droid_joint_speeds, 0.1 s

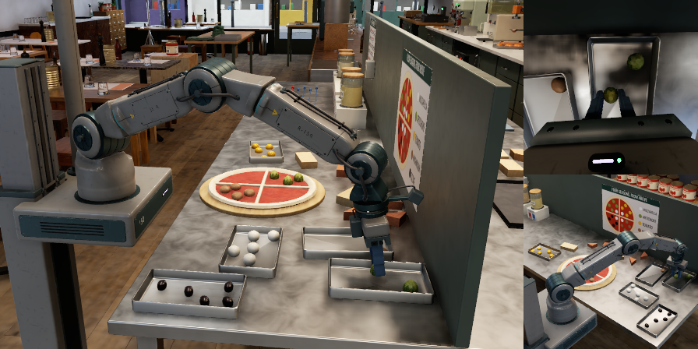R joints 26 61 10 57 -5 54 -23, 733 -241 34, 18 1 -98, 7 -100 0, 27. Torso joints 557. Base. Camera 607 -1195 564, -11 94 -34, 99 12 0

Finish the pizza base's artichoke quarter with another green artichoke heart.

[-0.07, -0.46, 0.05, 0.48, 0.00, -0.02, 0.00, 0.79, -0.001, 0.000, 0.000, 0.00]
